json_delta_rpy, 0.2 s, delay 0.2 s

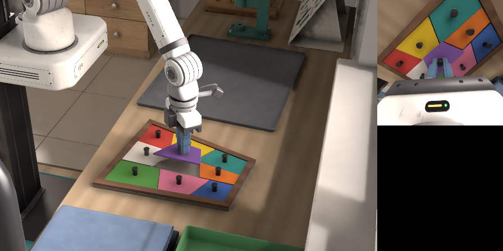R 554 -284 66, 0 1 -100, 65 -76 0, 14. Base. Camera 895 -1499 984, -22 80 -56, 96 27 1

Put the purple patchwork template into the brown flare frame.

{"arm": {"position": {"x": -0.2, "y": -0.5, "z": -3.8}, "rotation": {"roll": 0.2, "pitch": 0.1, "yaw": 0.6}, "grip": 0.00}}
